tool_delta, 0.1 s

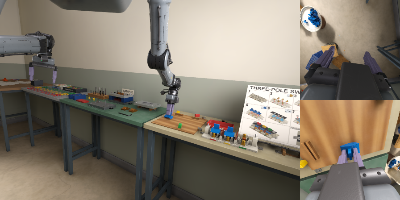R 147 299 1016, -12 98 -17, -54 -21 -81, 23. L -591 97 871, -21 97 10, 90 15 41, 94. Base. Camera 334, 1 21 98, 100 -5 0

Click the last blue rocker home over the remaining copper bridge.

R500500500500500500477 L500500500 B500500500
